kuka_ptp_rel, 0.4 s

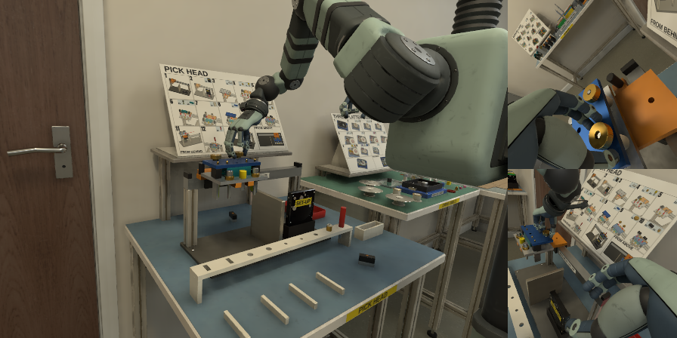R joints 141 73 63 129 45 -28 -31, 379 -148 397, -29 50 -82, 87 50 -1, 35, tips 12 15 104, 20 63 105, 5 64 105, -9 34 55. L joints 134 -10 23 91 65 -49 81, 479 205 279, 0 0 -100, 26 -96 0, 35, tips 12 -16 104, 20 -63 105, 5 -64 106, -9 -34 56. Torso joints 780. Base. Camera -170 629 401, 79 -58 -21, -58 -81 5

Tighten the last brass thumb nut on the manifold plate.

R: GRIP(35.5)
L: PTP_REL {A1 -2.24, A2 -0.84, A3 -1.67, A4 -4.59, A5 2.35, A6 -5.30, A7 1.44}
L: GRIP(35.3)
